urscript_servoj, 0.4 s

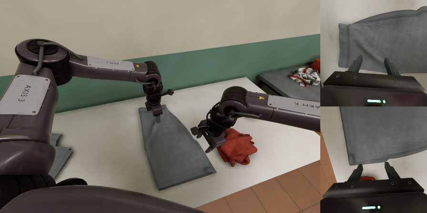R joints 98 36 -110 111 -71 3 41, 419 -116 102, -2 5 -100, 83 55 1, 65. L joints 103 31 -118 93 -64 10 93, 520 140 102, 4 -6 -100, -85 -52 0, 65. Torso joints 737. Base. Head 14 49. Camera 133 20 645, 64 16 -75, 25 -97 0
servoj([1.7156, 0.6318, -1.9176, 1.9443, -1.2425, 0.0474, 0.7115]) # right
rq_move(104) # right
servoj([1.7944, 0.5405, -2.0587, 1.6199, -1.1150, 0.1660, 1.6260]) # left
rq_move(105) # left
set_torso([0.737])
set_base([0.000, 0.000, 0.0000])
set_head([0.2504, 0.8493])

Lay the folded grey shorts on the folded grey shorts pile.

servoj([1.7854, 0.6314, -1.9348, 1.8518, -1.2443, 0.1547, 0.6836]) # right
rq_move(110) # right
servoj([1.9013, 0.7711, -2.0799, 1.9612, -1.1457, 0.1024, 1.6738]) # left
rq_move(112) # left
set_base([0.000, 0.000, 0.0003])
